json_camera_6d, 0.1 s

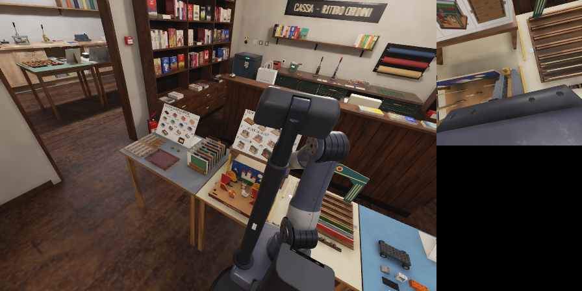R 357 178 1090, 24 42 87, 89 27 -38, 11. Base. Camera 972, 9 -81 -58
{"arm": {"position": [0.357, 0.178, 1.090], "rotation": [0.398, -0.864, 0.309, 0.885, 0.273, -0.376], "gripper": 0.011}, "base": [0.000, 0.000, 0.000]}

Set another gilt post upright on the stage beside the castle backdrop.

{"arm": {"position": [0.345, 0.174, 1.109], "rotation": [0.459, -0.861, 0.217, 0.851, 0.356, -0.386], "gripper": 0.000}, "base": [0.000, 0.000, 0.000]}
